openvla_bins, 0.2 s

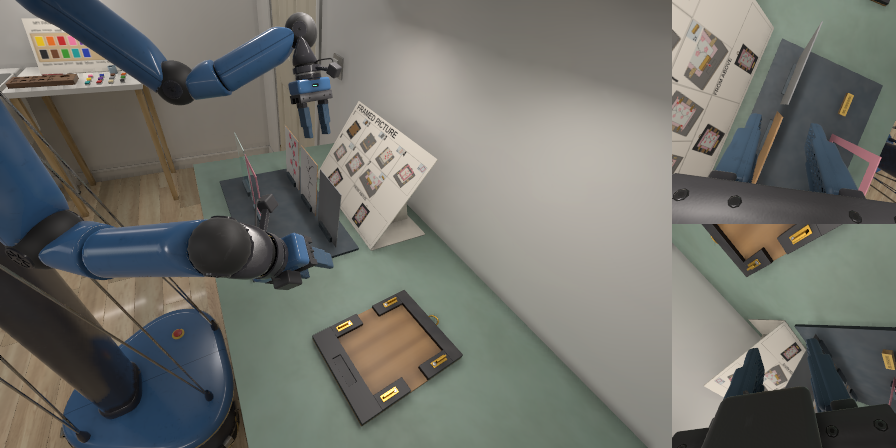R -40 79 580, 48 22 85, -84 40 37, 44. L -49 -240 799, 14 91 39, -79 34 -52, 44. Base. Camera 624, 5 -76 -65

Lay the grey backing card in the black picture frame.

130 125 127 138 132 102 120 135 154 121 122 151 139 120 128 128 128
